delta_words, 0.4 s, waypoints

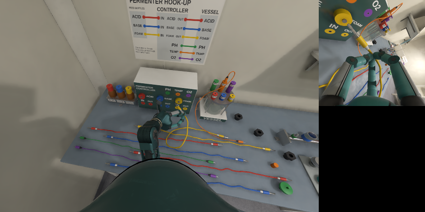R 119 533 350, 87 27 41, 49 -43 -76, 0, tips 0 -5 152, 10 6 153, -6 3 152. Base. Camera 695, 0 79 61, 100 0 0

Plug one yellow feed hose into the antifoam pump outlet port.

R right 42 down 86 away 9 cw 5 tipright 6 open 23t500521486i473485480m527485478 B500500500
